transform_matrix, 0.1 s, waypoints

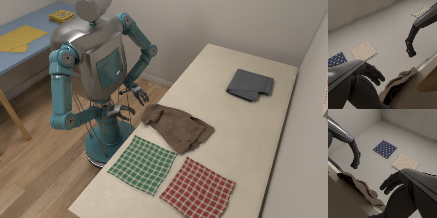R 315 -89 801, 77 33 -55, 50 22 84, 63, tips 15 8 124, 21 86 125, 4 86 125. L 322 54 801, 77 -32 -55, -51 21 -83, 63, tips 15 -8 124, 21 -86 125, 4 -86 125. Base. Camera 985 -851 1852, -35 62 -71, 87 50 0
right matrix: -0.399 0.502 0.767 0.315 0.917 0.217 0.335 -0.089 0.002 0.837 -0.547 0.801; gripper: 0.063; thumb: 0.015 0.008 0.124; index: 0.021 0.086 0.125; middle: 0.004 0.086 0.125
left matrix: -0.377 -0.513 0.772 0.322 -0.926 0.206 -0.316 0.054 0.003 -0.834 -0.552 0.801; gripper: 0.063; thumb: 0.015 -0.008 0.124; index: 0.021 -0.086 0.125; middle: 0.004 -0.086 0.125
base: 0.000 0.000 0.000

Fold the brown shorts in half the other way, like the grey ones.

right matrix: -0.405 0.430 0.807 0.313 0.914 0.192 0.357 -0.091 -0.001 0.882 -0.471 0.796
left matrix: -0.377 -0.442 0.814 0.321 -0.926 0.176 -0.333 0.054 0.004 -0.879 -0.476 0.797; index: 0.021 -0.084 0.125; middle: 0.005 -0.087 0.125
base: 0.001 0.000 0.000
